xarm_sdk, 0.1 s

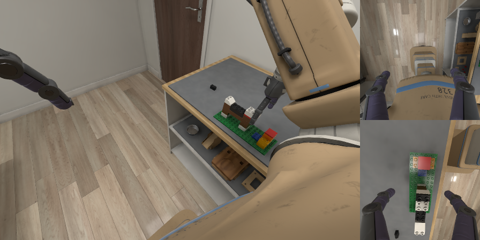R 202 -519 127, 1 0 -100, -4 100 0, 108, tips 0 -63 146, 0 62 147. L 279 51 399, 0 0 -100, 0 -100 0, 126, tips 0 75 146, 0 -74 147. Base. Head -38 48. Camera 88 -50 511, 53 -41 -74, -62 -79 0
right.set_servo_cartesian([202.3, -519.0, 126.8, 179.9, 0.4, -177.9])
right.set_gripper_position(726)
right.move_thumb(0.0, -62.7, 146.3)
right.move_index(0.0, 61.6, 147.0)
left.set_servo_cartesian([278.6, 51.1, 399.3, -179.9, 0.1, 0.0])
left.set_gripper_position(850)
left.move_thumb(0.0, 74.6, 146.0)
left.move_index(0.0, -74.1, 146.5)
base.move(0.0, 0.0, 0.0)
head.move(-38.0, 47.9)

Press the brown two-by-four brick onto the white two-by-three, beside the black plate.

right.set_servo_cartesian([162.6, -546.0, 126.6, 179.8, 0.3, -172.2])
right.set_gripper_position(621)
right.move_thumb(0.0, -56.3, 146.3)
right.move_index(0.0, 50.5, 147.0)
left.set_servo_cartesian([278.4, 51.0, 399.3, -179.9, 0.1, 0.0])
base.move(0.1, 0.1, 0.0)
